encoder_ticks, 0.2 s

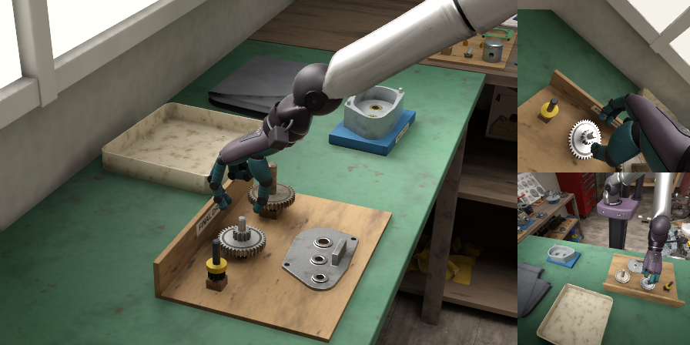R joints -74 57 -44 89 40 17 8, 525 393 104, 0 0 -100, 98 20 0, 40, tips 15 20 124, 24 74 125, 6 74 125, -10 40 66, -21 39 60. Torso joints 689. Camera -77 1358 770, 45 -76 -47, -86 -51 1
1210,2691,1549,3056,2498,2240,2142,40,15,20,124,24,74,125,6,74,125,-10,40,66,-21,39,60,689

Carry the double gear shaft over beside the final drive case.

1222,2709,1571,3056,2505,2215,2139,40,15,19,124,24,74,125,6,74,125,-10,40,66,-21,39,60,689
